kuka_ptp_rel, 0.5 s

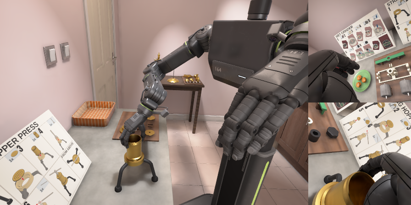R joints 44 35 -73 112 19 -76 66, 478 -70 178, -1 0 -100, 99 13 -1, 56, tips 10 6 104, 20 74 105, 5 74 105, -8 33 52, -18 33 47. L joints 145 85 -129 124 79 -72 41, 452 345 463, 0 0 -100, -100 0 0, 81, tips 13 10 103, 18 -89 104, 3 -90 105, -11 -90 102, -24 -88 86. Torso joints 888. Base. Camera 669 479 599, -40 -82 -40, -91 42 4

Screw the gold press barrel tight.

R: PTP_REL {A1 12.78, A2 9.04, A3 -10.28, A4 -6.35, A5 37.15, A6 33.59, A7 -56.41}
R: GRIP(62.6)
R: SET_thumb({thumb_x -0.4, thumb_y -4.5, thumb_z -0.1})
R: SET_index({index_x -0.1, index_y 1.8, index_z 0.0})
R: SET_middle({middle_x 0.0, middle_y 4.0, middle_z 0.2})
R: SET_ring({ring_x 0.0, ring_y -0.1, ring_z 1.0})
R: SET_little({little_x -0.3, little_y 0.0, little_z 0.9})
L: PTP_REL {A1 0.08, A2 0.04, A3 0.07, A4 -0.17, A5 0.17, A6 -0.07, A7 -0.22}
SET_torso({t1 -1.0})
